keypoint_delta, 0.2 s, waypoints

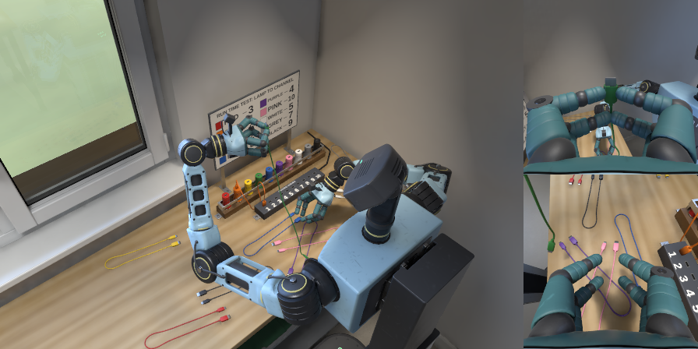R 129 1179 988, -62 71 -35, -49 0 87, 21, tips 18 -19 131, 19 18 131, -19 19 131, -19 -19 131. L 13 750 921, 94 0 34, 34 0 -94, 10, tips 19 13 108, 19 -13 108, -19 -6 109, -19 6 109. Base. Camera 1294, -1 70 71, 100 2 0

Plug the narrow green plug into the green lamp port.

R500500500502500496497500504t500500500i500500500m500500500r500500500 L465525480498501507505501488t500499499i500503498m500504497r500495497 B500500500
